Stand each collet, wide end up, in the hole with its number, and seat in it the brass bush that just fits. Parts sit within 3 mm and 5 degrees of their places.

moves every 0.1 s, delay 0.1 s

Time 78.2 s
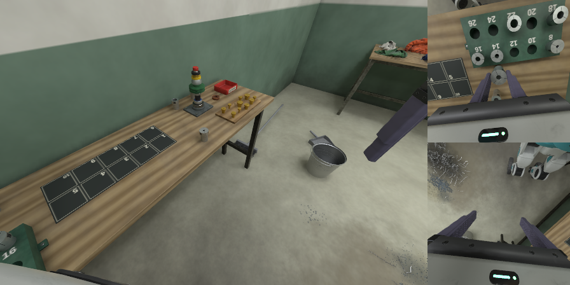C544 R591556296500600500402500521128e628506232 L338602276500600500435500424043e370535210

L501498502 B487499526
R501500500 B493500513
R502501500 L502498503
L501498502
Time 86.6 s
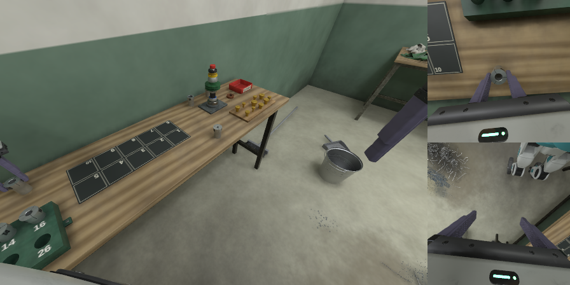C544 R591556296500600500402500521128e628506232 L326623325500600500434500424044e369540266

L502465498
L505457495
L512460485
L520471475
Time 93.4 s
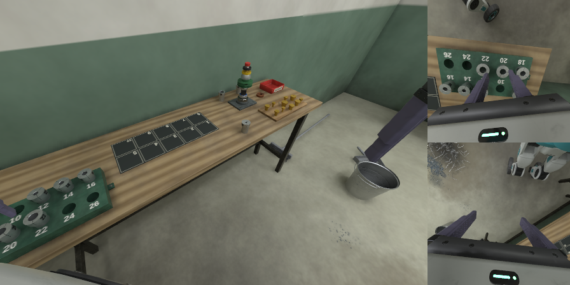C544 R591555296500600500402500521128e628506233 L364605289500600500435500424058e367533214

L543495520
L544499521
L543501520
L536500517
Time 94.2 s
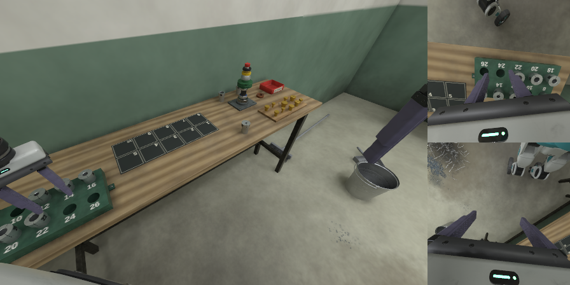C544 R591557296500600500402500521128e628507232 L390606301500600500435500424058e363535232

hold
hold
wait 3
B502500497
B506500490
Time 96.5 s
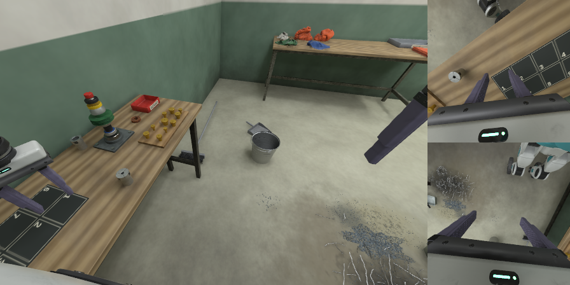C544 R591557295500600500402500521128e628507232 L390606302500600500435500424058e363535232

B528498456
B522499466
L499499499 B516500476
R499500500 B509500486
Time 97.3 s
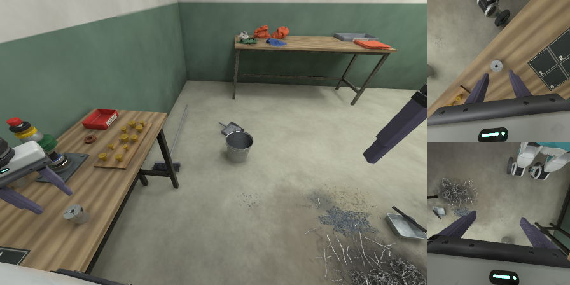C544 R591557296500600500402500521128e628507233 L390606301500600500435500424058e363535232

R500500501
hold
hold
hold
L503507500
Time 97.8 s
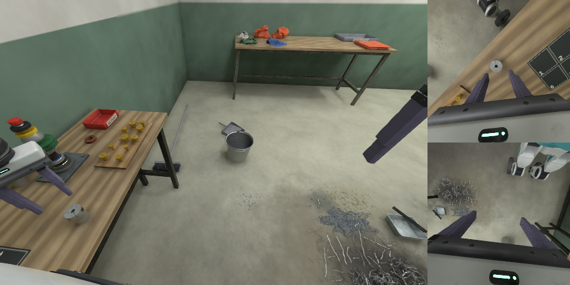C544 R591557296500600500402500521128e628507232 L390606301500600500435500424058e363535231

L507515499
L508523498
L508527498
L505526499
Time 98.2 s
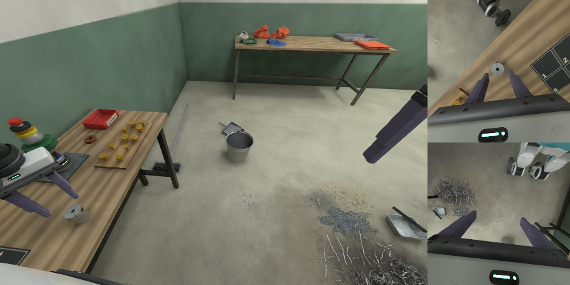C544 R591557296500600500402500521128e628507232 L393613301500600500435500424058e363534234

L502523500
L501519500
L500515500
L499508500
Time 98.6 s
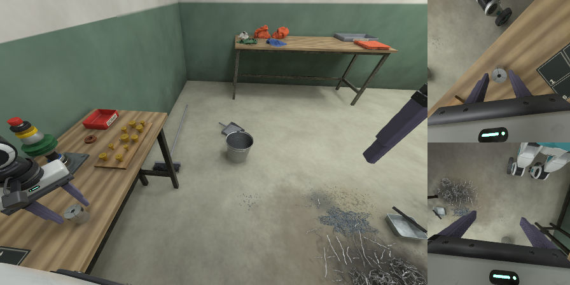C544 R591557296500600500402500521128e628507232 L394623301500600500435500424058e363534236

L500502500
hold
L500500500500500500460
L500500500500500500460
L500500500500500500460
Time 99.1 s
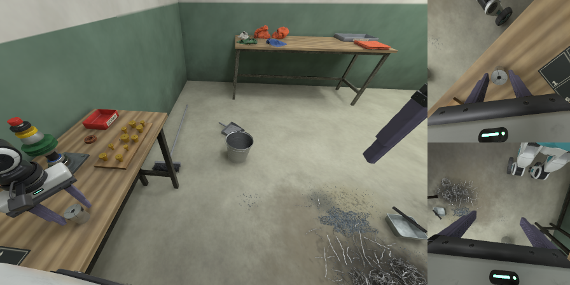C544 R591557296500600500402500521128e628507232 L394624301500600500435500424058e363534236

L500500500500500500460
L500500500500500500490
L500500500500500500490
L500500500500500500490
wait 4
L500489500
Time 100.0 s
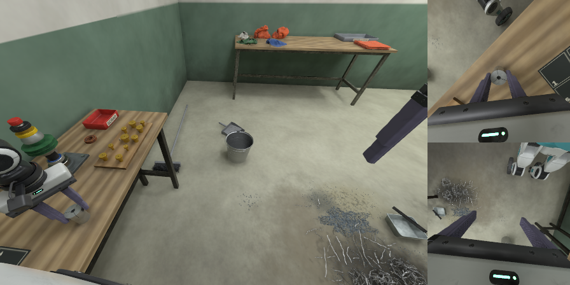C544 R591557296500600500402500521128e628507232 L394625301500600500435500424044e363534236

L500477500e500503493
L497463499e501503487
L492454495e502501483
L480460487e503500473
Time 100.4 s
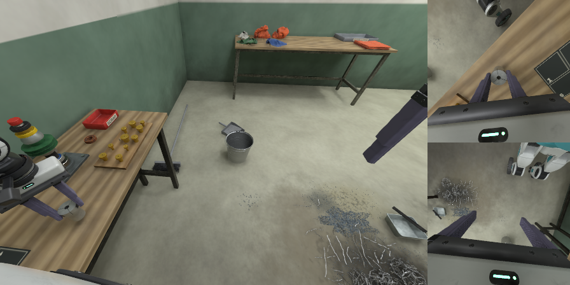C544 R591557296500600500402500521128e628507232 L393613300500600500435500424044e364535231

L468473479e505501464
L459486474
L456495472
L455499471
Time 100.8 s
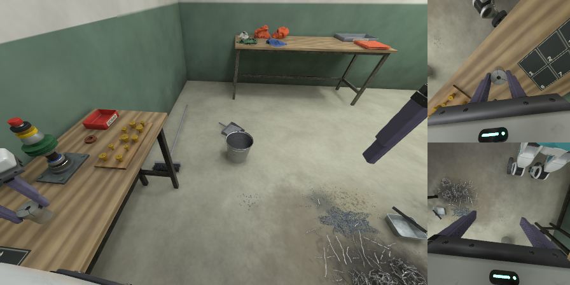C544 R591557296500600500402500521128e628507232 L378603290500600500435501424044e367535214

L455499471
L455498471e511500474
L455498471e510502478
L456498471e508502484
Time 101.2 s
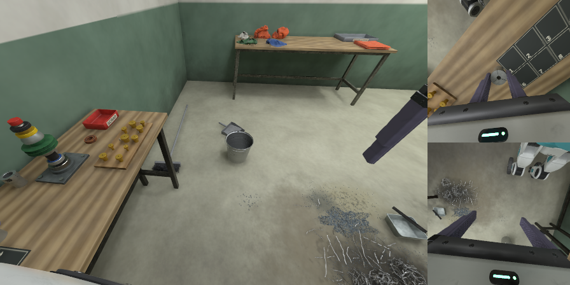C544 R591557296500600500402500521128e628507232 L355603276500600500435501424044e372534202

L456498471
L455498471
L455498471
L457498472
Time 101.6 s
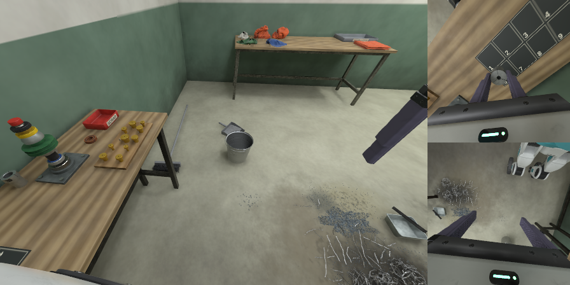C544 R591557296500600500402500521128e628507232 L335603263501600500435501424044e374534198

L460498474
L470498481
L481498488
L491498495
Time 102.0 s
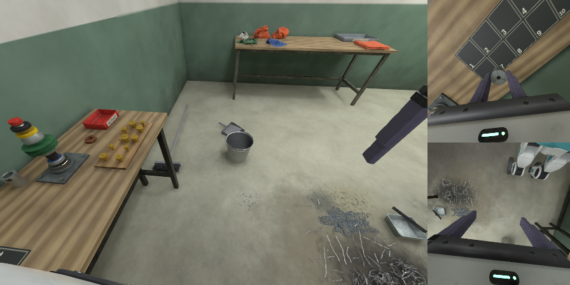C544 R591557296500600500402500521128e628507232 L322604254500600500435500424044e374534199

hold
hold
hold
L500498500
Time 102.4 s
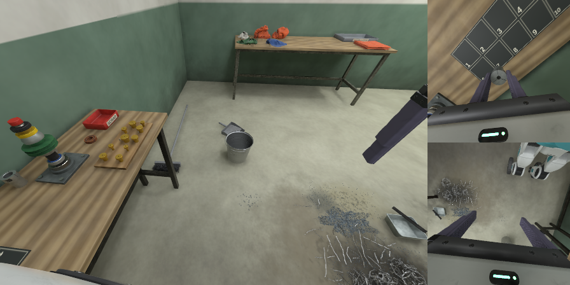C544 R591557296500600500402500521128e628507232 L321604253500600500435500424044e373534199

hold
B498500503
B494500511
B487500523
L500498498 B480499536
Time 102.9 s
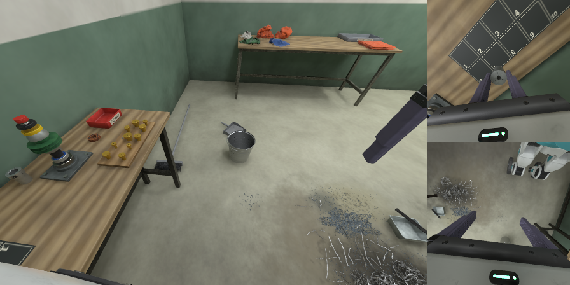C544 R591557296500600500402500521128e628507232 L321603253500600500435499424044e373534199

R499499499 L500498497 B474499546
L500498497 B469499555
R500500500 B465498563
B462497569
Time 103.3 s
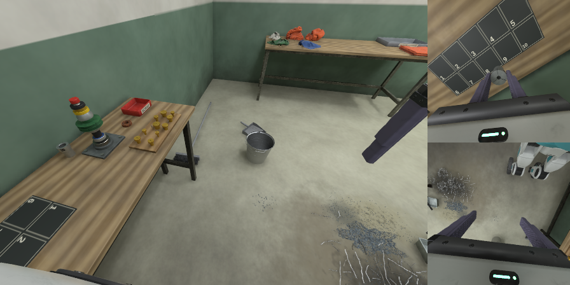C544 R591557296500600500402500521128e629507231 L321604253500600500435500424044e374534205

B460497572
B459497574
L500498500 B460497574
B461497572
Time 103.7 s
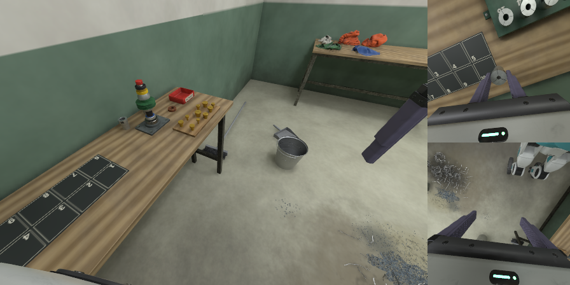C544 R591557296500600500402500521128e629507231 L321604253500600500435500424044e374534205

B463498567
B467498561
B471498552
B476499543
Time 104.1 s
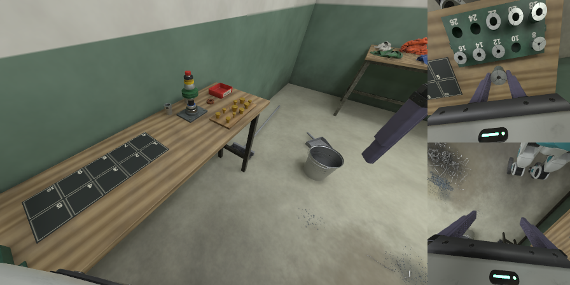C544 R591557296500600500402500521128e628507233 L321604253500600500435500424044e374534199

B483500532
L501498502 B489500521
R501501501
R502501500 L501497502
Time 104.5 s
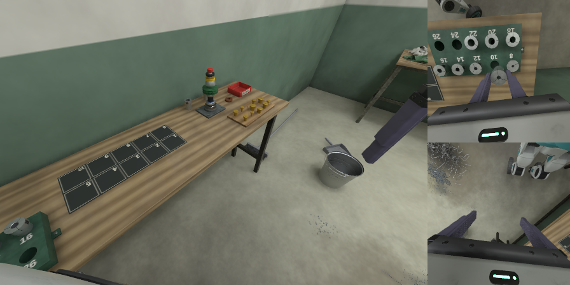C544 R591557296500600500402500521128e628507233 L321604253500600500435500424044e374534200

hold
hold
L500499499
hold
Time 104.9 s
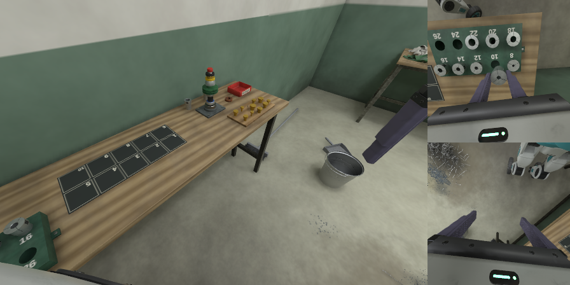C544 R591557296500600500402500521128e628507233 L321604253500600500435500424044e373534200

L501498500
hold
hold
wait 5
L506507501
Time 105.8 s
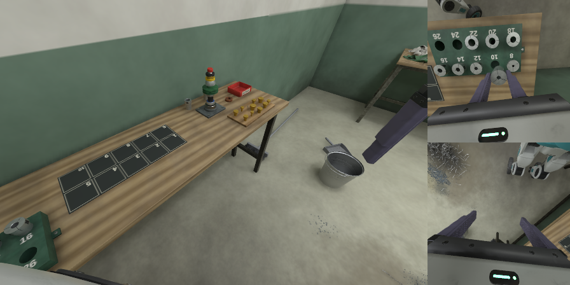C544 R591557296500600500402500521128e628507232 L321604253500600500435500424044e373534200

L511516503
L511520503
L507518501
L504513500
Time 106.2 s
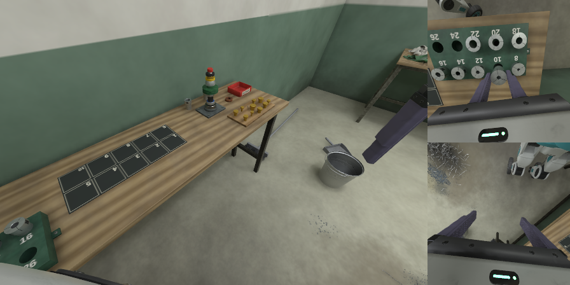C544 R591557296500600500402500521128e628507232 L325613254500600500435500424044e374537198

L502509500
L500507500
L500506500
L500509500
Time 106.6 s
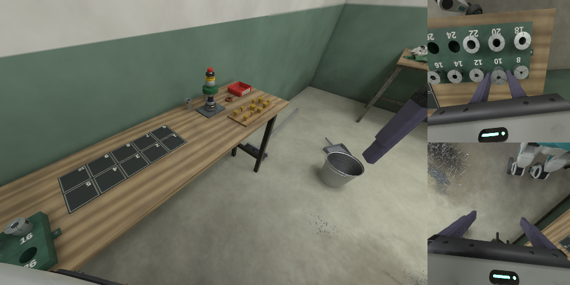C544 R591557296500600500402500521128e628507232 L325617254500600500435500424044e374538198

L500513500
L500512500
L501508499
L500503500
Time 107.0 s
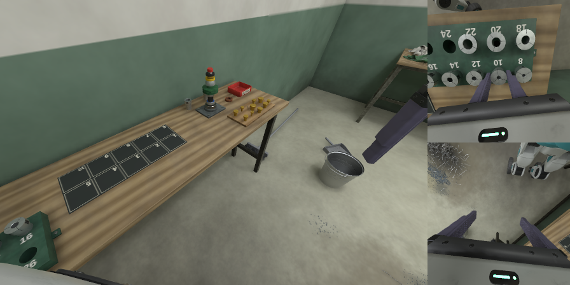C544 R591557296500600500402500521128e628507232 L325623254500600500435500424044e374540199

L500500500
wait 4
L501498500
hold
hold
L501499500500500500514
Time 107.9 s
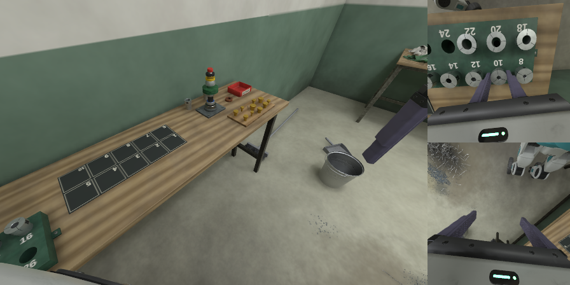C544 R591557296500600500402500521128e628507232 L325623254500600500435500424044e374540199

hold
hold
hold
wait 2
L500499500
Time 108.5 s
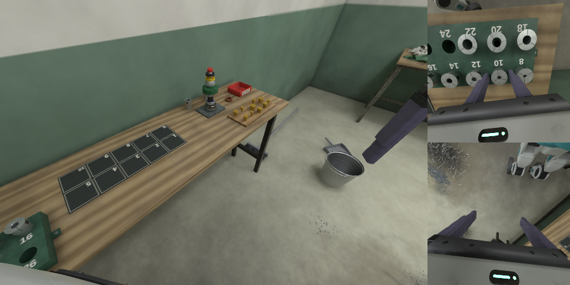C544 R591557296500600500402500521128e628507233 L325623254500600500435500424058e374540199

L500490500
L500479501500499500500
L501469505500496501500e500492499
L501466513500492501500e498493502
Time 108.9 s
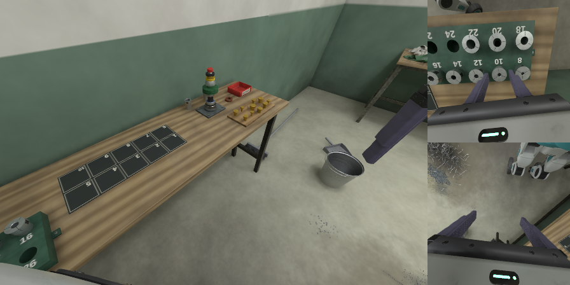C544 R591557296500600500402500521128e628507233 L325612256499600500438499421058e374537198

L502474529501488502500
L503484545501486502500
L503493552501484502500
L503499554501484502500
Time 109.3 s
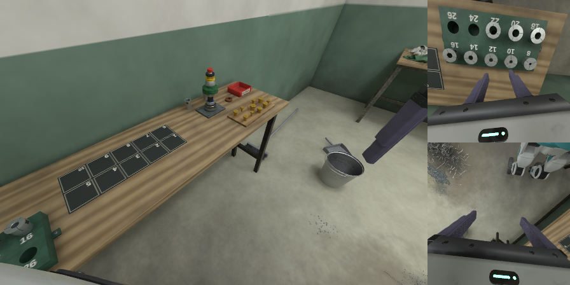C544 R591557296500600500402500521128e628507232 L326606273496600501455499411058e369535209

L503500554501484503500
L503500553502484503500
L503500551502484503500e492503540
L503500548501485503500e494505541
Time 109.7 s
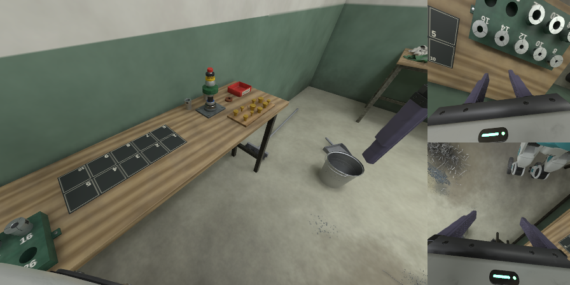C544 R591557296500600500402500521128e628507232 L328606296492600501478499402058e364535227

L502500537501489502500
L501500524501493501500
L500500511
hold
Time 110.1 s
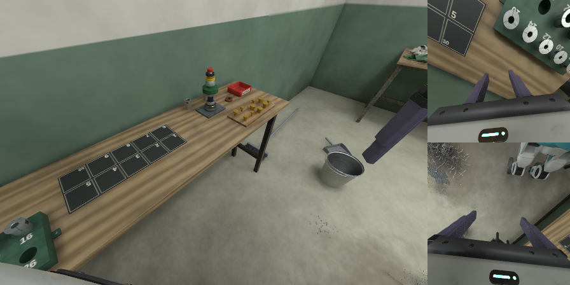C544 R591557296500600500402500521128e628507232 L328606308490599500490499401058e363536238

hold
hold
hold
B500500499
B500500491
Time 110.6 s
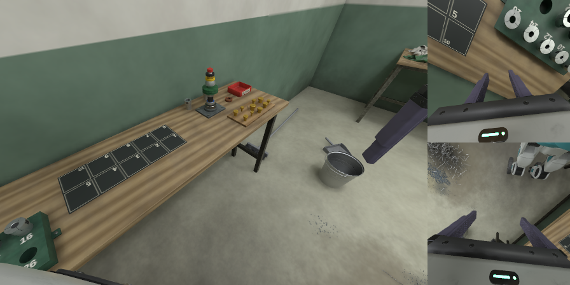C544 R591557296500600500402500521128e628507232 L328606308490599501490500401058e363536238

B500500475
L501499501 B500500459
R502500499 L502499502 B500500446
B500500439
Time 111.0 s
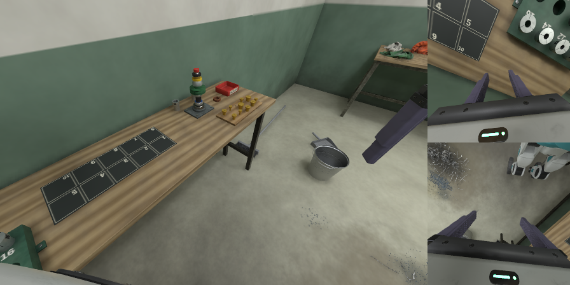C544 R591557295500600500402500521128e628507232 L329606308490599501490500401058e363536238

B500500436
L500500500 B500500439
B500500447
B500500460
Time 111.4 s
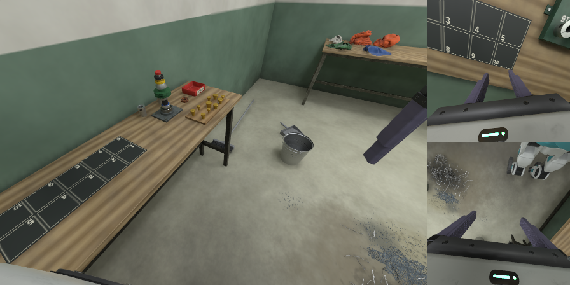C544 R591557295500600500402500521128e628507232 L329606309490599501490499401058e363536238

R499500500 L499500499 B500500476
B501500491
R499500501 L498501498 B505500499
L499501499 B511500500
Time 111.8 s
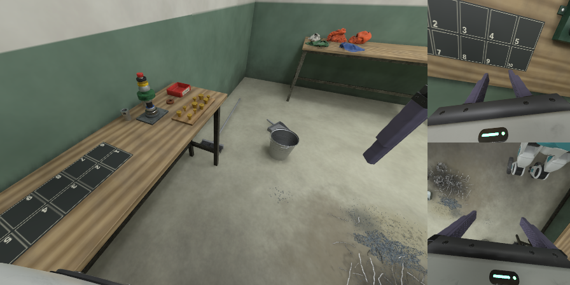C544 R591557296500600500402500520128e628507232 L328606308490599501490500401058e363536238

B519500498
B526500496
B533500494
B539500493
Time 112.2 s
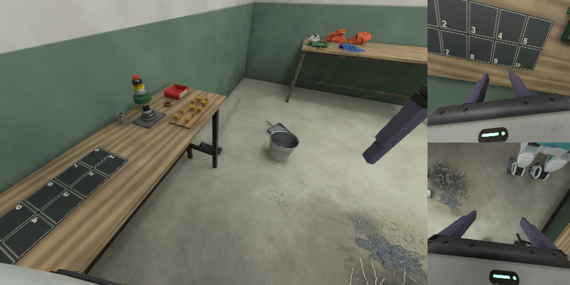C544 R591557296500600500402500521128e628507231 L328606308490599501490500401058e363536236

B545500492
B550499492
B555499491
B559499490
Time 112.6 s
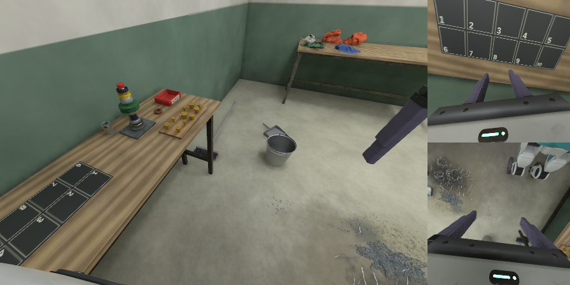C544 R591557296500600500402500521128e628507233 L328606308490599501490500401058e363536238

B563500490
B566500490
B568499489
B569499488
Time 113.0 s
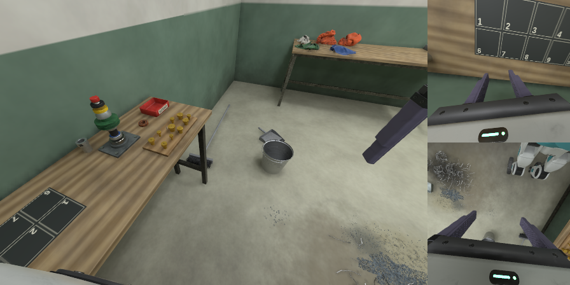C544 R591557296500600500402500521128e627507229 L328606308490599501490500401058e362536234

B570499488
B570499489
B569499489
B567500489
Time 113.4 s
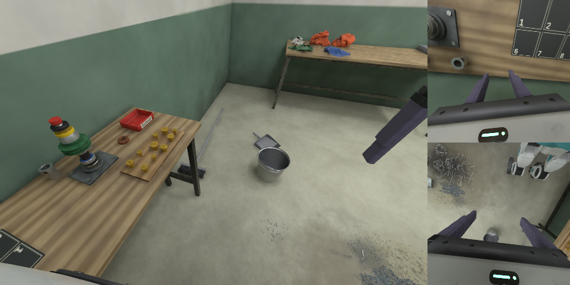C544 R591557296500600500402500521128e628507232 L328606308490599501490500401058e363536238

B565500489
B562499490
B559499490
B554500491
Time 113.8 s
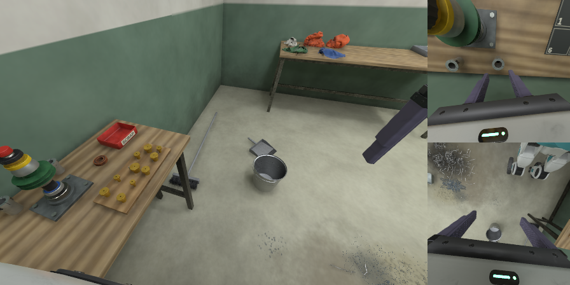C544 R591557296500600500402500521128e628507232 L328606308490599501490499401058e363536238

B549500492
B544500493
B538499494
B532499495
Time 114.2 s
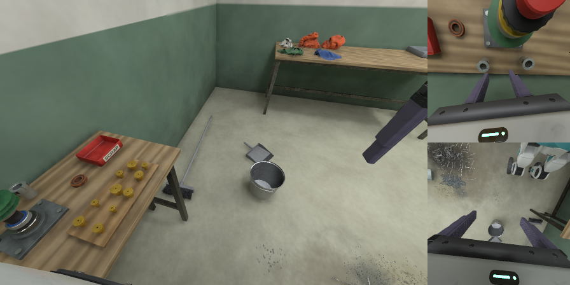C544 R591557296500600500402500521128e628507232 L328606308490599500490499401058e363536238

B525500496
B518500497
B511500498
hold
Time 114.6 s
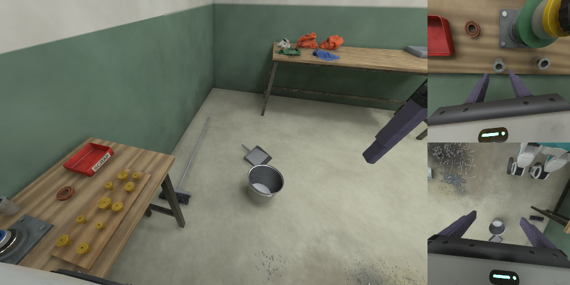C544 R591557296500600500402500521128e628507232 L328606308490599500490499401058e363536238

hold
hold
hold
hold
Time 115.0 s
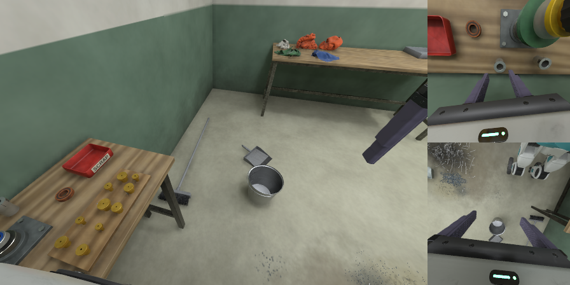C544 R591557296500600500402500521128e628507233 L328606308490599501490500401058e363536238

hold
hold
L501507499
L502516498
L502523497
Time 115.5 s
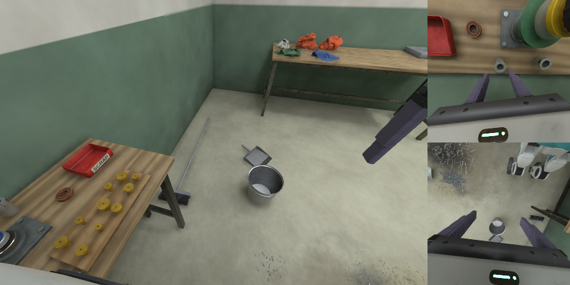C544 R591557296500600500402500521128e628507232 L329608308490599501490500401058e363536238

L502527496
L501526497
L500523499
L500519500
